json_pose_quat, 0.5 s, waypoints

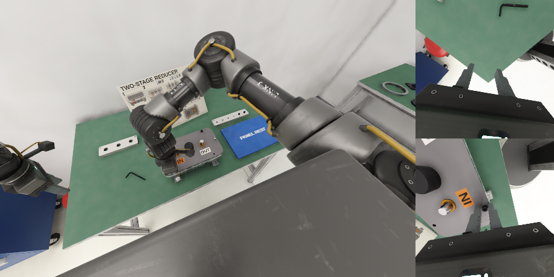R 384 17 109, 0 0 -100, -99 12 0, 18. L 430 380 192, 0 -1 -100, -85 -53 0, 48. Base. Camera 116 -27 666, 53 -22 -82, -38 -92 0
{"right": {"position": [0.384, 0.017, 0.109], "rotation": [0.000, -0.662, 0.749, -0.002], "gripper": 0.018}, "left": {"position": [0.430, 0.380, 0.192], "rotation": [0.003, 0.875, -0.485, 0.000], "gripper": 0.048}, "base": [0.000, 0.000, 0.000]}

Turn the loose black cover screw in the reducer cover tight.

{"right": {"rotation": [0.001, -0.969, 0.248, -0.002]}, "left": {"rotation": [-0.003, 0.876, -0.481, -0.001]}}
